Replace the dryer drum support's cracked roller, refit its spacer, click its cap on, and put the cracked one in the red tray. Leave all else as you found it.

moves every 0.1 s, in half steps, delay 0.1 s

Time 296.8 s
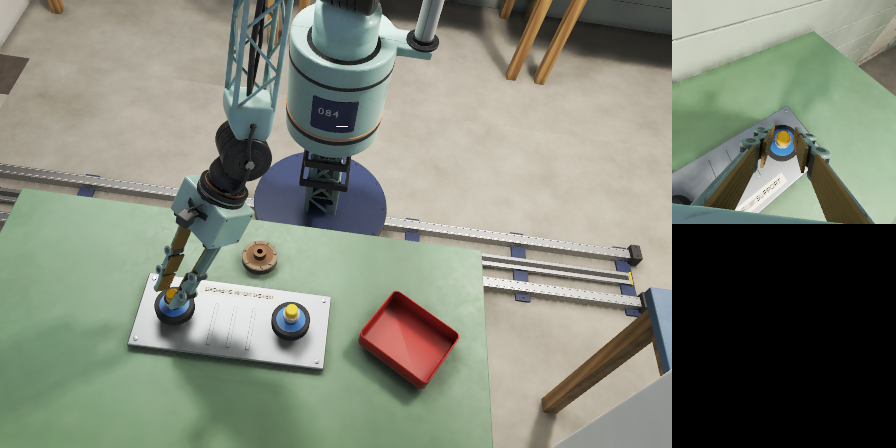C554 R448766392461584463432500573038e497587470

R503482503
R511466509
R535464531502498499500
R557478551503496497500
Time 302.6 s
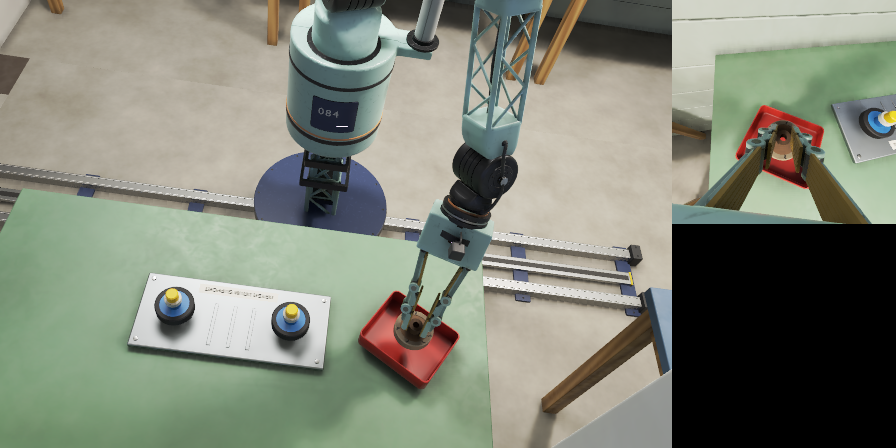C554 R570765381481587454408500539026e569587470

R500530500
R500548500
R500558500
R500550500
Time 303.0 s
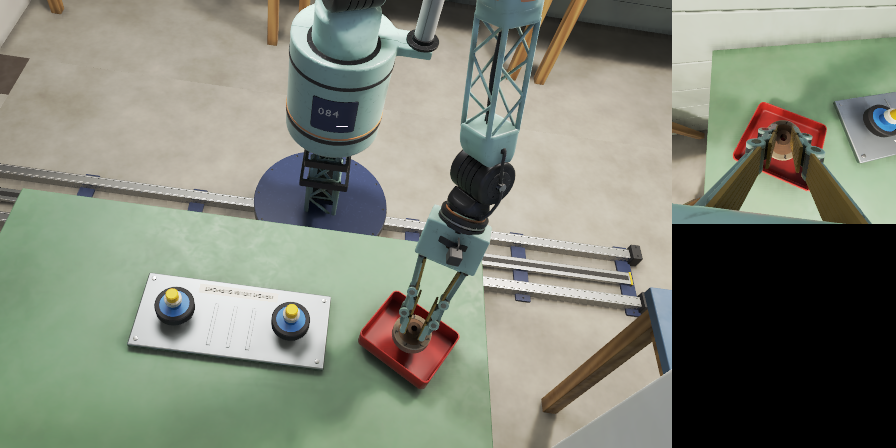C554 R570771381480587454408500539026e571590467

R500534500
R500516503
hold
hold
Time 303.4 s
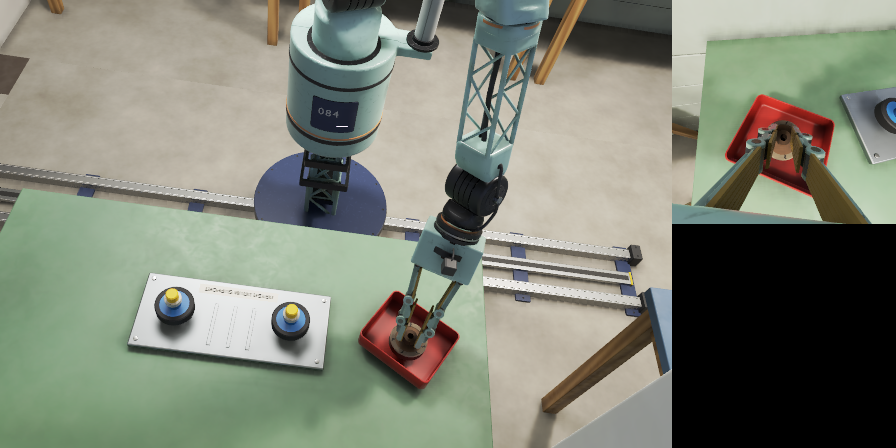C554 R570779381480586453408500539026e572596462

R500500500500500500500
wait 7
R500500500500500500515
hold
hold
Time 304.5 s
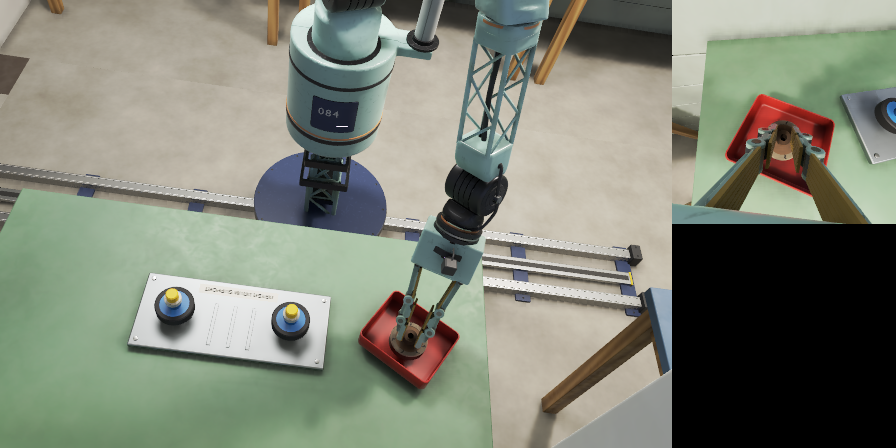C554 R570779381480586453408500539030e572596462

hold
R500500500500500500516
R500490500
R500472500502500499540
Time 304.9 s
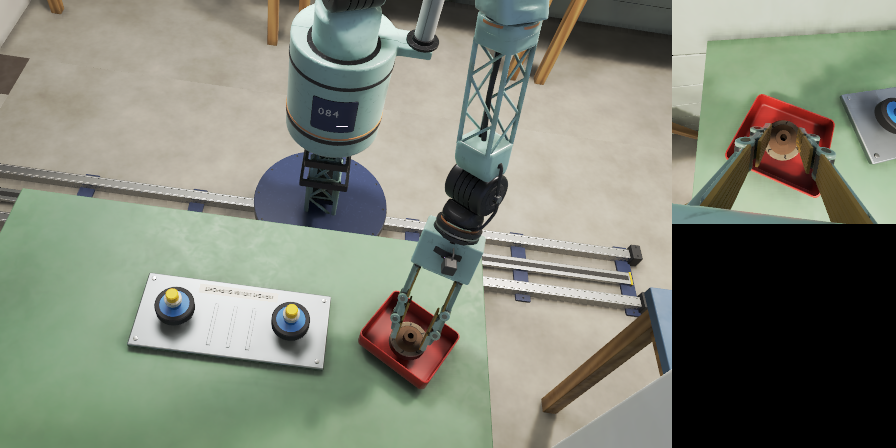C554 R570778381480586453408500539057e572595462

R502446506502500499534
R506424516
R509414526501500502500
R513414534
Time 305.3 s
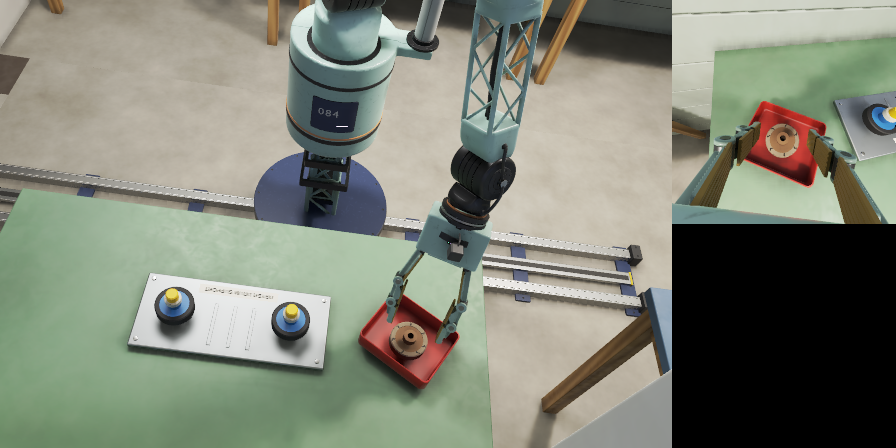C554 R572763384481586453408501539091e570585473

R513434531
R510454523
R505478512
R502492506
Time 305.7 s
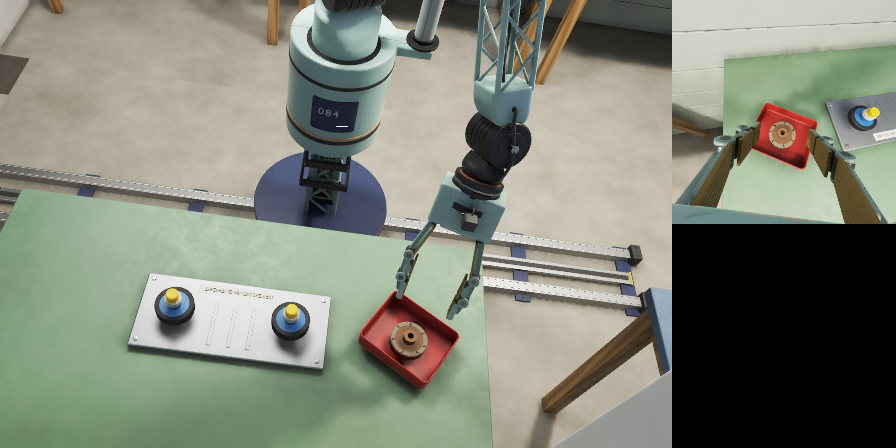C554 R574752389481586454408500539091e569577483

hold
hold
hold
hold
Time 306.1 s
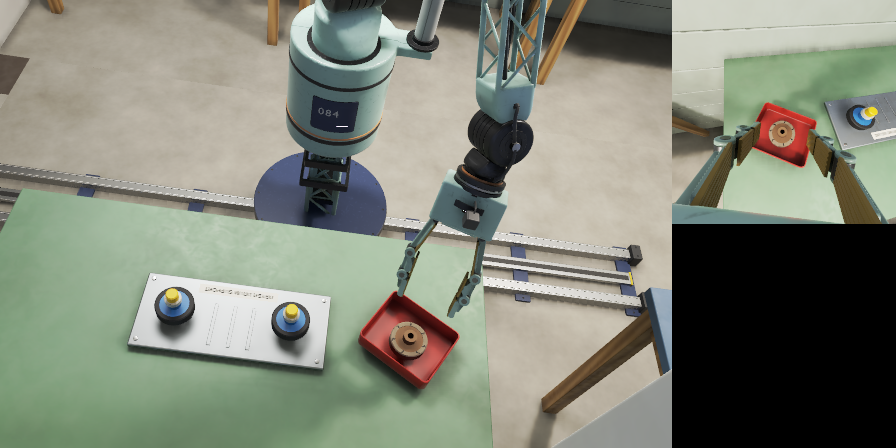C554 R574752389480587454408500539091e569577483

hold
hold
hold
hold
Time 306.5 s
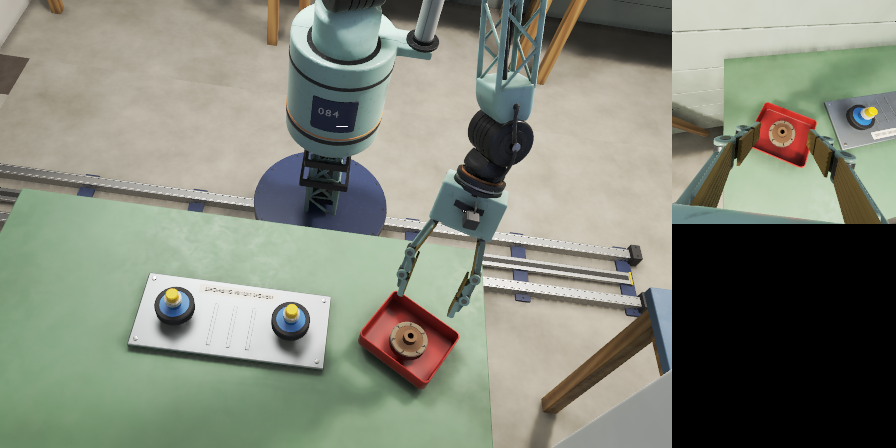C554 R574753389480587454408500539091e569577483

hold
hold
hold
hold
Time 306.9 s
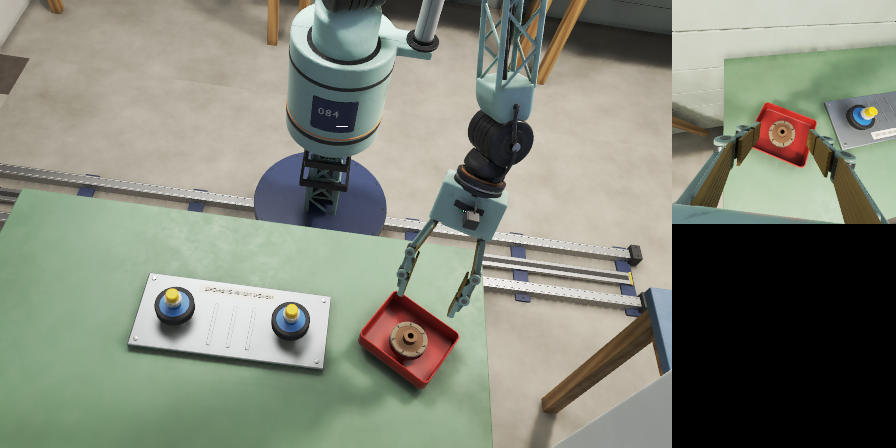C554 R574753389480587454408500539091e569577483

done
